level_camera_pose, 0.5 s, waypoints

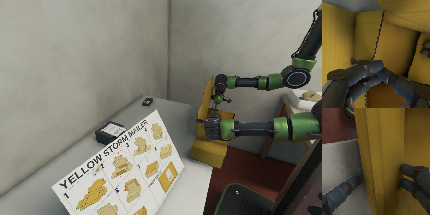R 363 541 887, -14 96 -26, -45 -29 -84, 54, tips 0 -30 146, 12 41 146, -12 41 146. L 278 506 664, 21 82 53, 32 -57 75, 0, tips 0 10 143, 12 2 143, -12 2 144. Base. Camera 582, 0 48 88, 100 0 0
R591635472486596474455471416054t500500500i500500500m500500500 L570626416521582553532443575000t500500500i500500500m500500500 B500500500

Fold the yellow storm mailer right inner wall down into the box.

R591638472499600498453498412044t500510500i500500501m500499500 L570627416522582553532443575000t500499500i500493504m500497501
